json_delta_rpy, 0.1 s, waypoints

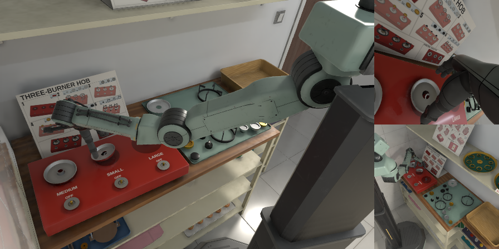R 401 575 141, -13 -26 -96, 97 -22 -7, 112, tips 19 -9 149, 31 122 150, 8 122 149, -13 48 80. Base. Camera -385 467 909, 72 -23 -65, -22 -97 9

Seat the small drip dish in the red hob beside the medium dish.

{"arm": {"position": {"x": -0.7, "y": 1.8, "z": -2.9}, "rotation": {"roll": 0.2, "pitch": 0.2, "yaw": -0.2}, "thumb": {"thumb_x": 0.5, "thumb_y": 0.0, "thumb_z": 0.2}, "index": {"index_x": 0.0, "index_y": -0.2, "index_z": 0.0}, "middle": {"middle_x": 0.0, "middle_y": -0.2, "middle_z": 0.0}, "ring": {"ring_x": 0.0, "ring_y": 0.0, "ring_z": 0.1}}, "base": {"forward": 0.3, "left": 0.0, "turn_left": 0.0}}
